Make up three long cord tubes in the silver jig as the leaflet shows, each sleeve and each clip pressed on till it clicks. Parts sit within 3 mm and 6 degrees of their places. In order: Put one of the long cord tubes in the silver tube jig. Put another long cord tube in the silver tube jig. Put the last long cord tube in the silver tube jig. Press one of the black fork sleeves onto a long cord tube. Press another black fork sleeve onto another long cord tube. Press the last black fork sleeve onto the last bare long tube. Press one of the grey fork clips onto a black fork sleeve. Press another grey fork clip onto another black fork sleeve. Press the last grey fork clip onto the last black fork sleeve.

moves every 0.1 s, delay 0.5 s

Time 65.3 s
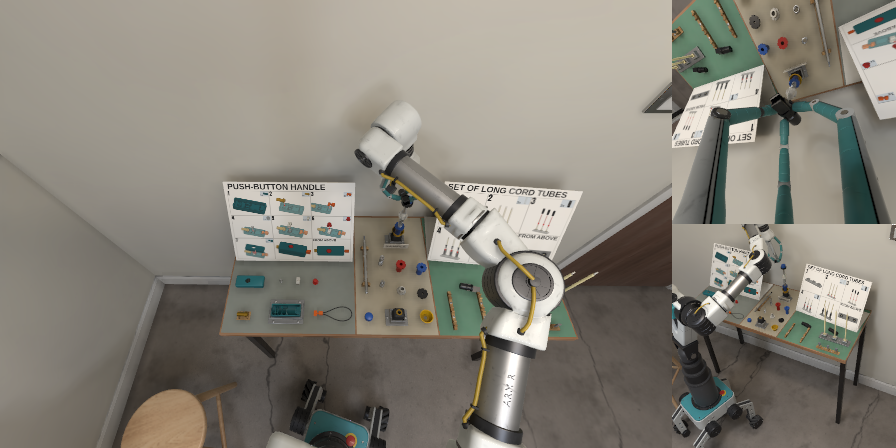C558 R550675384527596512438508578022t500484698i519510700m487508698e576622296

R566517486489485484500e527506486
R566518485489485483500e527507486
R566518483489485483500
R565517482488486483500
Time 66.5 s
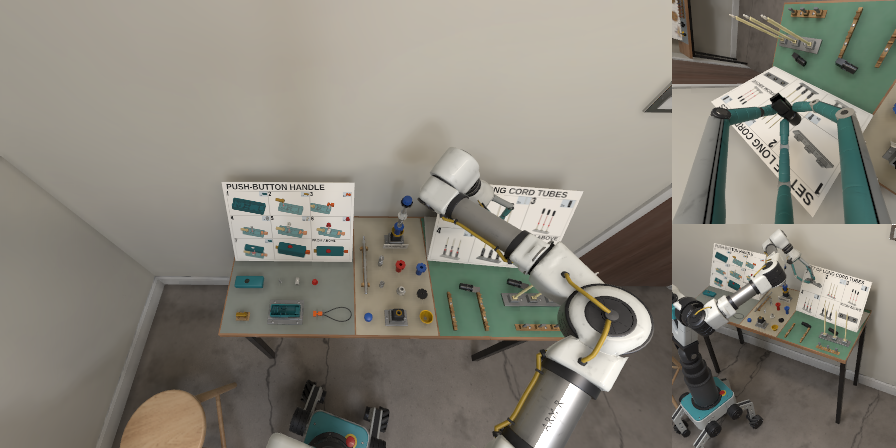C558 R613685368565576504426562525022t500485698i519510700m487508698e601622280

R545497461483489487500e524500469
R539495462483491489500e522498468
R532493464485492491500e518497471
R527492467486493492500e517499472
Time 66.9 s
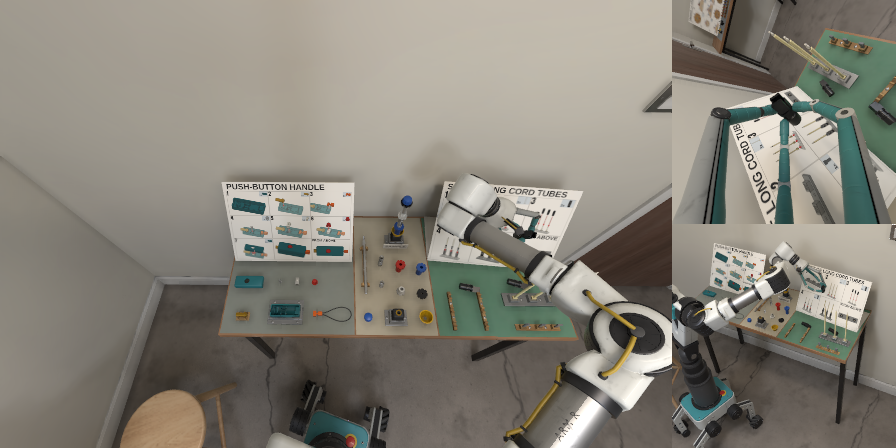C558 R633687359577563502437577504022t500485698i519510700m487508698e610624273

R523491469488493493500e518503471
R519491473489494494500e516504474
R512493481
hold
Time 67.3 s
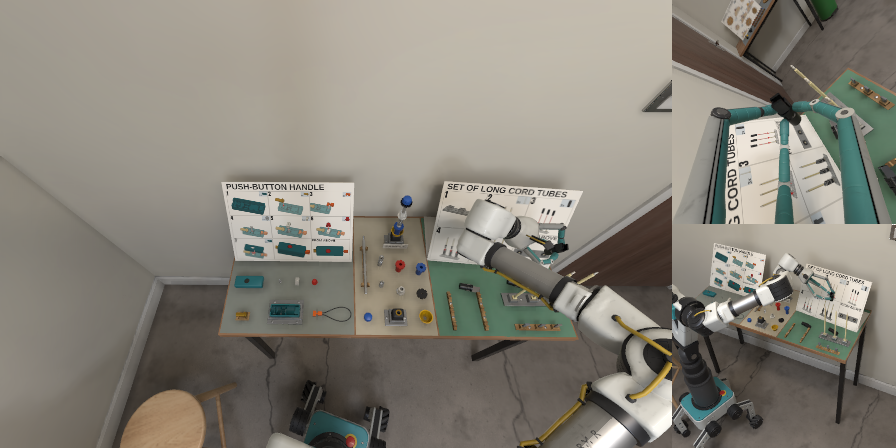C558 R648686348586551502450585482022t500485698i519510700m487508698e618624263

R501497496
hold
hold
hold
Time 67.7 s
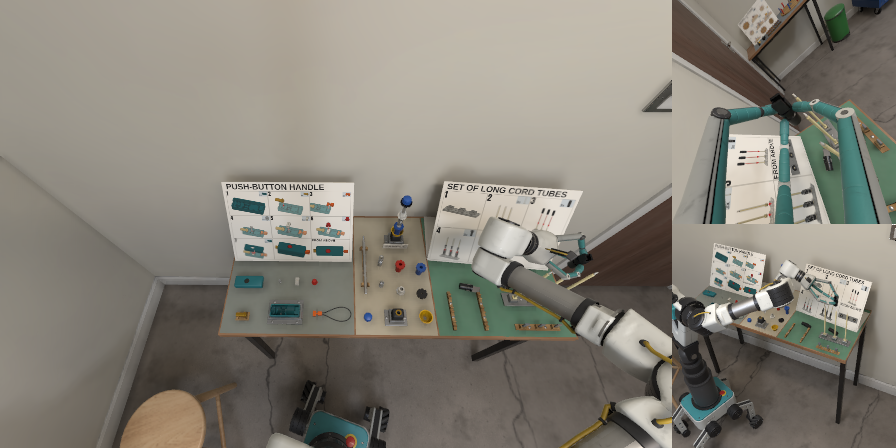C558 R658683337590544503460584464022t500485698i519510700m487508698e624623252

hold
hold
R498498500
hold
hold
